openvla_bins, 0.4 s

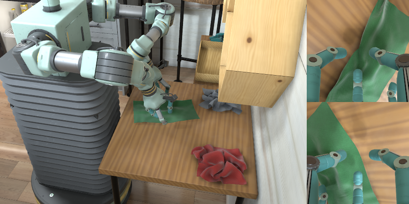R 43 57 1231, 37 65 66, -75 63 -21, 45, tips 0 -31 146, 27 15 146, -26 15 146. L 31 -28 1336, 38 76 53, 83 -4 -55, 45, tips 0 31 147, 26 -15 147, -26 -15 147. Base. Camera 846, 0 -79 -62

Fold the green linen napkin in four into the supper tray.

127 133 138 128 127 130 81 128 128 128 128 128 128 128 128 128 123 136 137 128 128 128 81 128 128 128 128 128 128 128 128 128 128 128 128
